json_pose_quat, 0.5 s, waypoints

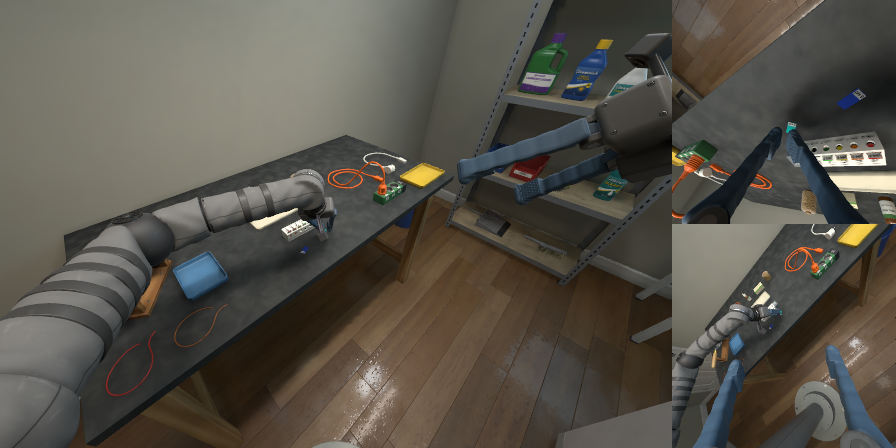R 420 -213 1255, 47 49 -73, 27 -87 -41, 124. L 704 78 906, 47 -11 -88, -7 98 -16, 8. Camera 104 5 1435, 76 5 -65, 6 -100 0
{"right": {"position": [0.420, -0.213, 1.255], "rotation": [0.242, -0.927, -0.075, -0.275], "gripper": 0.124}, "left": {"position": [0.704, 0.078, 0.906], "rotation": [0.236, -0.055, 0.968, -0.071], "gripper": 0.008}}

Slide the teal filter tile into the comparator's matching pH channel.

{"left": {"position": [0.728, 0.077, 0.878], "rotation": [0.238, -0.054, 0.968, -0.066], "gripper": 0.009}}
